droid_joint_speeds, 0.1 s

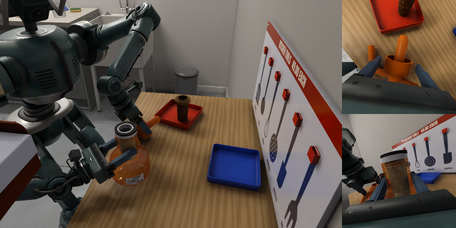R joints 43 58 -68 106 29 29 -147, 486 -101 125, 45 86 23, 89 -46 -1, 62. L joints 115 7 -121 109 -87 81 156, 408 74 60, 25 38 -89, 87 -48 4, 93. Torso joints 300. Base. Camera 880 -526 604, -42 72 -55, 87 49 -1

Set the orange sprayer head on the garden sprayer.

[0.00, 0.00, 0.00, -0.01, 0.00, 0.00, 0.00, 0.68, -0.12, -0.04, -0.15, -0.08, -0.09, -0.10, 0.08, 0.18, 0.000, 0.000, 0.000, 0.00]
